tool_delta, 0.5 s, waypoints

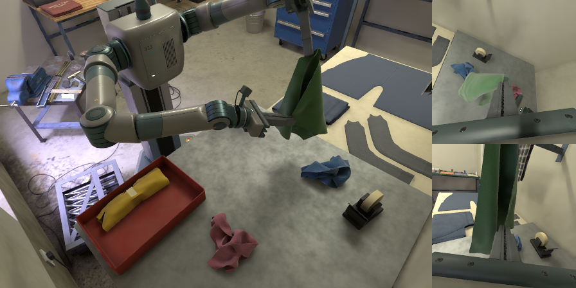R 210 617 664, 90 36 24, 27 -2 -96, 2. L 242 409 724, 11 72 -68, -40 -60 -70, 2. Base. Camera 887, -4 73 68, 100 5 0

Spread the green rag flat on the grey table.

R507511478517484488503 L503497499503496537498 B500500500
